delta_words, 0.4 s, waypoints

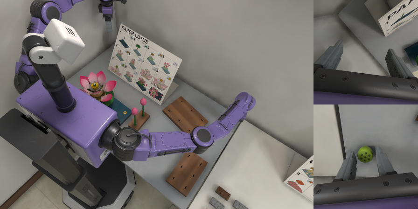R 480 1053 554, 0 100 0, -90 0 43, 44. L -209 827 1038, 0 100 0, 8 0 -100, 94. Base. Camera 1085, 6 85 52, 100 -7 0

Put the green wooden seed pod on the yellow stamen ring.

R down 9 tipaway 0 L right 0 B500500500
